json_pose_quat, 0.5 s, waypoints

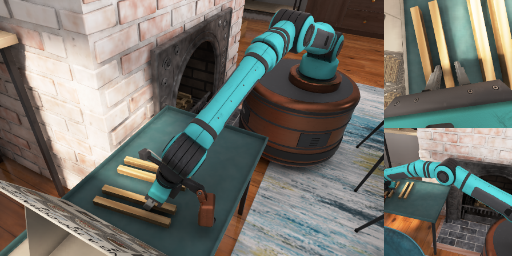R 11 -1126 470, -39 -16 -91, -39 92 0, 33. Base. Camera 401 -1435 1100, -51 62 -60, 76 65 3
{"arm": {"position": [0.011, -1.126, 0.470], "rotation": [0.214, 0.192, -0.957, 0.042], "gripper": 0.033}, "base": [0.000, 0.000, 0.000]}

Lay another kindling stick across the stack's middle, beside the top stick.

{"arm": {"position": [0.010, -1.126, 0.470], "gripper": 0.010}}
